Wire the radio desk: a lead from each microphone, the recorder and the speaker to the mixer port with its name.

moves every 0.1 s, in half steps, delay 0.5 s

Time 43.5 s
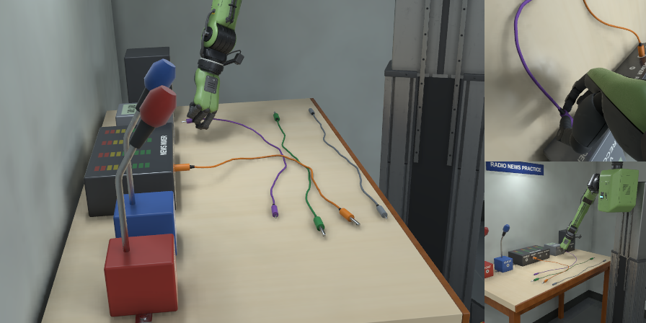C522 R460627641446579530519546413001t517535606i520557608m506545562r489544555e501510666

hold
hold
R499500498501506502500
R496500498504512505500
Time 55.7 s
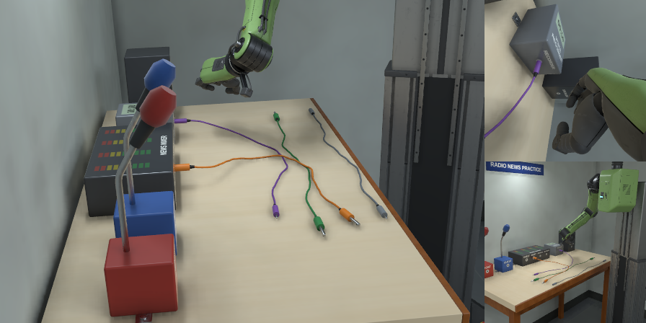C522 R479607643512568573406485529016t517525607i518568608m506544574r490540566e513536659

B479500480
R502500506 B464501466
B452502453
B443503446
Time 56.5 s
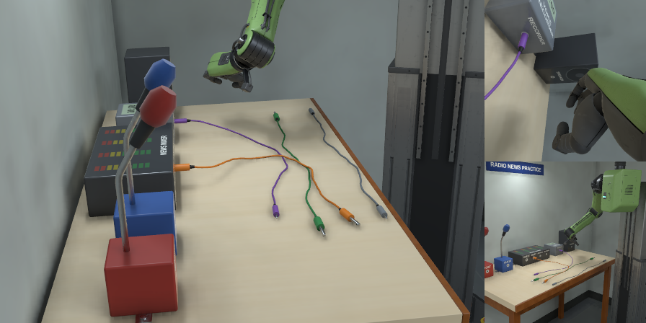C522 R489607672520567571409485539016t517525607i518568608m506544574r490540566e523536680

B468501472
B483501485
B494500499
R493498491 B496500512
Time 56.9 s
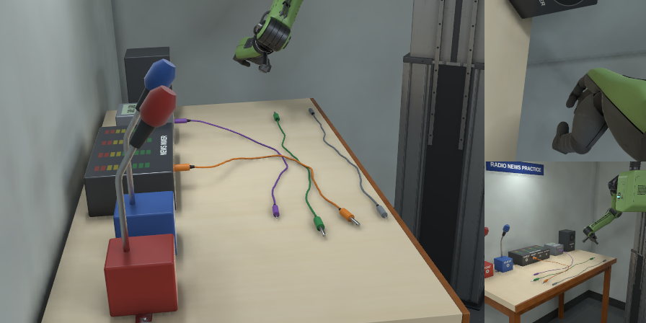C522 R507607708530567568416485552016t517525607i518568608m506544574r490540566e545536715

B491500525
B484500536
B479500546
R504500502 B475499556
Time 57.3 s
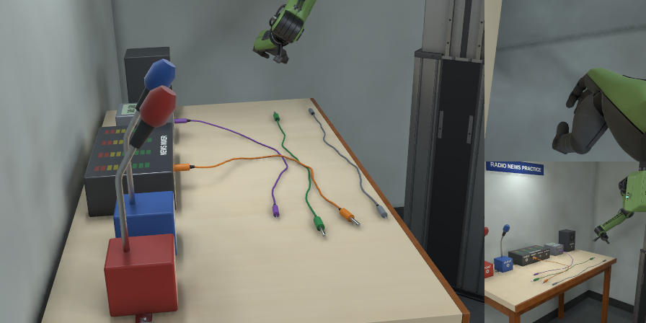C522 R515607721533567566418485556016t517525607i518568608m506544574r490540566e554536727

R500500497 B472499565
B469498572
R499500498 B466498577
B464498581
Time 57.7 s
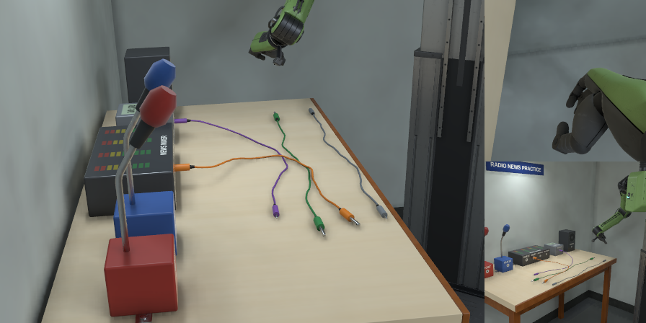C522 R513607716527567569414485548016t517525607i518568608m506544574r490540566e550536724

B463497582
B464497583
B465497580
B467497575
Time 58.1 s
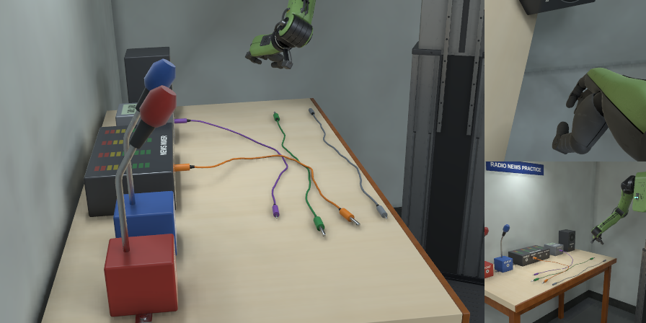C522 R509607701512567573406485530016t517525607i518568608m506544574r490540566e544536718

B469498570
B472498562
B476498554
R500500500 B480499544
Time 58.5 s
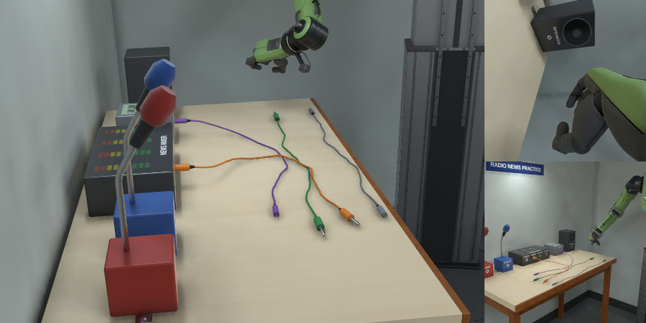C522 R509607686495567574401485507016t517525607i518568608m506544574r490540566e540536710

B485499532
R500500500 B490499521
B496499511
R501500502
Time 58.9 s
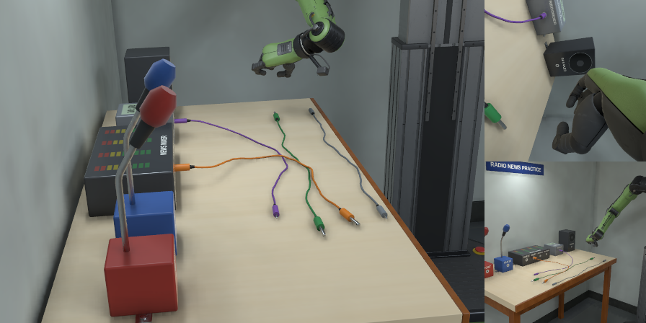C522 R512607672480567571402485486016t517525607i518568608m506544574r490540566e537536702

hold
hold
R501526502499504496500 B500500500
R500554503495508491500
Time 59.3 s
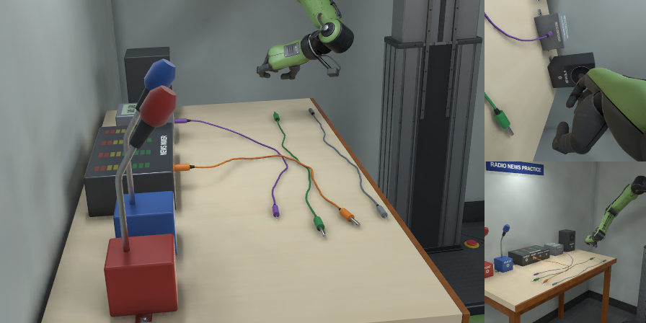C522 R513607669476567570403485481016t517525607i518568608m506544574r490540566e536536700

R501576502495510486500
R500584500495510486500
R501578502493510488500
R501564502493506491500
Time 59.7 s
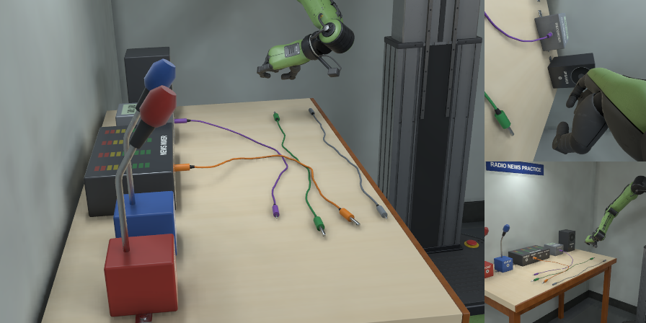C522 R513609669477568570403486482016t517525607i518568608m506544574r490540566e537537700

R501548502494504492500
R502538499495502494500
R500528500496502495500
R500522500498502497500
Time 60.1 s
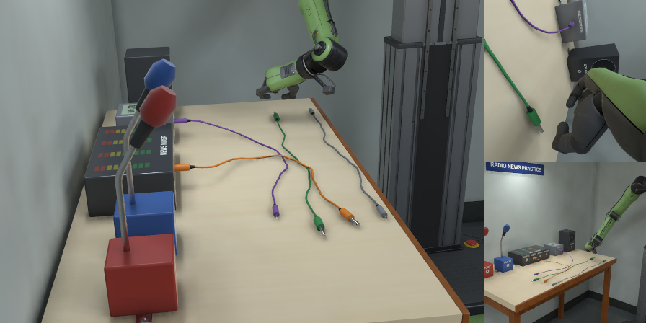C522 R514626669489572569401494490016t517525607i518568608m506544574r490540566e544545697

R500516500
R502508499497500500500
hold
R500500500
